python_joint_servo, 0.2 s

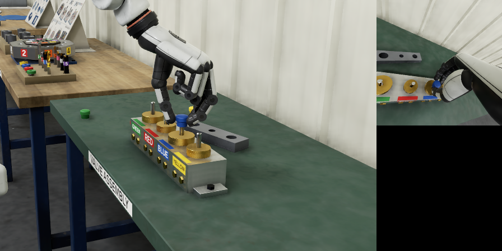R joints 65 5 102 7 44 -40, 371 -514 969, 1 0 -100, 68 -73 1, 23, tips 22 42 177, 34 87 178, 9 84 178, -14 61 79, -31 60 72. Torso joints 378. Base. Camera -371 -1202 1275, 71 64 -31, 68 -73 3
arm.servo_j([1.130, 0.094, 1.786, 0.117, 0.761, -0.700])
arm.gripper.move(0.023)
arm.move_thumb(0.022, 0.042, 0.177)
arm.move_index(0.034, 0.087, 0.178)
arm.move_middle(0.009, 0.084, 0.178)
arm.move_ring(-0.014, 0.061, 0.079)
arm.move_little(-0.031, 0.060, 0.072)
torso.move(0.378)
base.move(0.000, 0.000, 0.000)

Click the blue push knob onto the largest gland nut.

arm.servo_j([1.105, 0.080, 1.786, 0.088, 0.769, -0.659])
arm.gripper.move(0.042)
arm.move_thumb(0.021, 0.032, 0.176)
arm.move_index(0.034, 0.097, 0.178)
arm.move_middle(0.009, 0.098, 0.177)
arm.move_ring(-0.014, 0.058, 0.084)
arm.move_little(-0.031, 0.058, 0.076)
